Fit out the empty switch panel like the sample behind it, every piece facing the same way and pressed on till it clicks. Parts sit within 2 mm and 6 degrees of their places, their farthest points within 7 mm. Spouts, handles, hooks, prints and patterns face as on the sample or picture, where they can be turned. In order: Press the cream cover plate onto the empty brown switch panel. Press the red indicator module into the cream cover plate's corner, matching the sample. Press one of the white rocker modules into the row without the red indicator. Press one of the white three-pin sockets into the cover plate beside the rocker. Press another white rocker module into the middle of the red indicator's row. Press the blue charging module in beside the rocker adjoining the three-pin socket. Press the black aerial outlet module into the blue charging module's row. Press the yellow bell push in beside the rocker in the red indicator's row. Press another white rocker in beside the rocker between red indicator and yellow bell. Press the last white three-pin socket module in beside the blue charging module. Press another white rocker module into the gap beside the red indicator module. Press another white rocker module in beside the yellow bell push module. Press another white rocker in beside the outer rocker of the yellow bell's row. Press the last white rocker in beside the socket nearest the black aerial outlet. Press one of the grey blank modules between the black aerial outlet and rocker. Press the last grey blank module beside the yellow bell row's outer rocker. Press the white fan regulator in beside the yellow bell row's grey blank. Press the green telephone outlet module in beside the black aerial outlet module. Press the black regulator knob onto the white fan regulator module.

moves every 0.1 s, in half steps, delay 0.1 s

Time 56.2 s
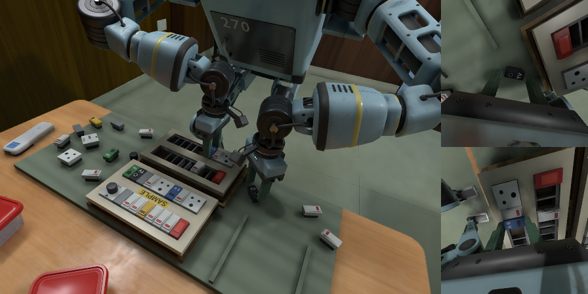C539 R499613386499600501453500412042e430539411 L529616354499600500464500593052e602539344

R500538500
hold
R500532500
hold
R500530500 L500502498
R500516500 L500510498
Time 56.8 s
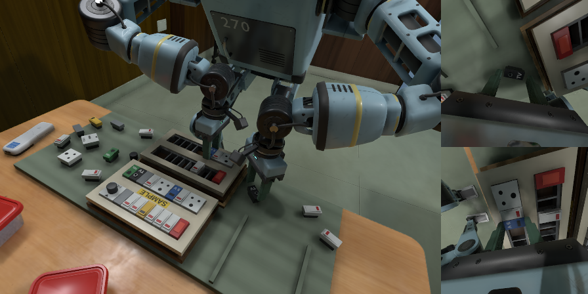C539 R499615385499600501453500412042e430540411 L529616354499600500464500593052e602539344

R500504500 L500520498
R502500500 L500514500500502500500
R502500500500500500510 L500504500500502500479
hold
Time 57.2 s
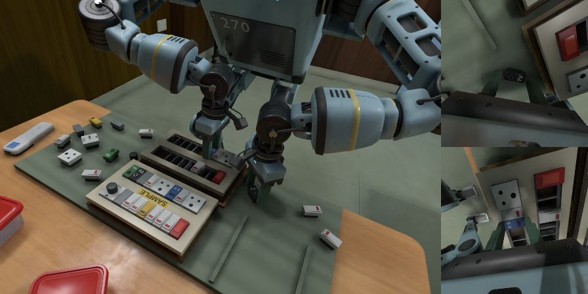C539 R499615386499600501453500412042e430540411 L529619354500600500464500593052e602541344

hold
hold
hold
R500496500
R496490501
